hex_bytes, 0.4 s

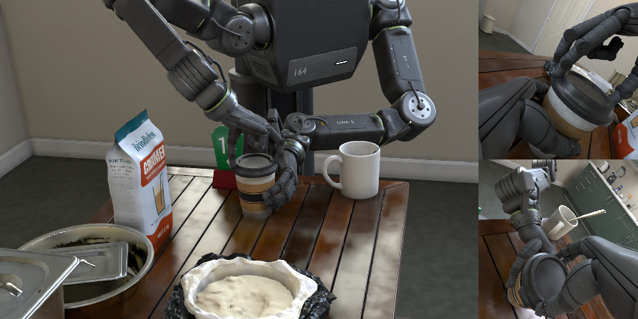R -4 482 1098, 2 100 -3, 98 -1 19, 68, tips 12 1 105, 20 82 106, 5 81 105, -8 36 47, -18 36 42. L -2 546 1101, -81 29 -51, -53 -1 85, 64, tips 13 -2 105, 18 -79 105, 3 -77 105, -10 -75 102, -23 -75 92. Camera 597, -3 40 92, 100 6 0

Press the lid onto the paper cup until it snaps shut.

80480281E80F8077FE0F38017957F880383A7F17FF85A8008008008007FE7F980D8008008008008008001A27F985C7FE7FE7BD7FD7FF7A88007FF7A88008007B47D9
